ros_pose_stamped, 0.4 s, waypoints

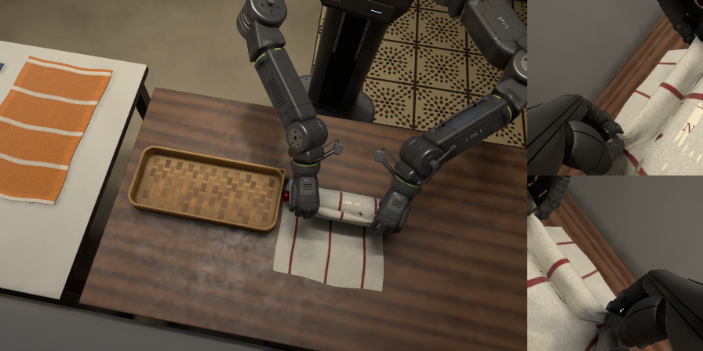R 700 61 82, 12 2 -99, 90 42 12, 0, tips 16 44 100, 20 50 107, 4 37 103, -10 39 103, -24 40 92. L 670 227 81, 12 2 -99, -99 9 -12, 0, tips 15 -44 99, 19 -51 106, 4 -46 104, -11 -43 102, -23 -44 92. Base. Camera 1012 49 973, -37 -12 -92, -36 93 2
right_pose: {position: {x: 0.6995, y: 0.0608, z: 0.0817}, orientation: {x: 0.537, y: 0.842, z: 0.042, w: 0.045}}
right_gripper: {position: 0.0000}
right_thumb: {thumb_x: 0.0161, thumb_y: 0.0444, thumb_z: 0.1001}
right_index: {index_x: 0.0200, index_y: 0.0500, index_z: 0.1074}
right_middle: {middle_x: 0.0044, middle_y: 0.0374, middle_z: 0.1028}
right_ring: {ring_x: -0.0104, ring_y: 0.0387, ring_z: 0.1026}
right_little: {little_x: -0.0236, little_y: 0.0403, little_z: 0.0920}
left_pose: {position: {x: 0.6697, y: 0.2271, z: 0.0808}, orientation: {x: -0.672, y: 0.738, z: -0.035, w: 0.052}}
left_gripper: {position: 0.0000}
left_thumb: {thumb_x: 0.0148, thumb_y: -0.0439, thumb_z: 0.0990}
left_index: {index_x: 0.0190, index_y: -0.0514, index_z: 0.1061}
left_middle: {middle_x: 0.0036, middle_y: -0.0460, middle_z: 0.1040}
left_ring: {ring_x: -0.0107, ring_y: -0.0425, ring_z: 0.1021}
left_little: {little_x: -0.0231, little_y: -0.0437, little_z: 0.0920}
base: {forward: 0.0000, left: 0.0000, turn_left: 0.000}

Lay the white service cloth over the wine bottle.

right_pose: {position: {x: 0.7124, y: 0.0627, z: 0.0704}, orientation: {x: 0.537, y: 0.841, z: 0.046, w: 0.049}}
right_thumb: {thumb_x: 0.0183, thumb_y: 0.0698, thumb_z: 0.0812}
right_index: {index_x: 0.0148, index_y: 0.0198, index_z: 0.0919}
right_middle: {middle_x: 0.0040, middle_y: 0.0304, middle_z: 0.0983}
right_ring: {ring_x: -0.0104, ring_y: 0.0395, ring_z: 0.1026}
right_little: {little_x: -0.0234, little_y: 0.0411, little_z: 0.0920}
left_pose: {position: {x: 0.6820, y: 0.2300, z: 0.0704}, orientation: {x: -0.672, y: 0.737, z: -0.038, w: 0.057}}
left_thumb: {thumb_x: 0.0182, thumb_y: -0.0678, thumb_z: 0.0818}
left_index: {index_x: 0.0164, index_y: -0.0254, index_z: 0.0937}
left_middle: {middle_x: 0.0041, middle_y: -0.0372, middle_z: 0.0995}
left_little: {little_x: -0.0231, little_y: -0.0436, little_z: 0.0920}
base: {forward: 0.0002, left: 0.0000, turn_left: 0.000}
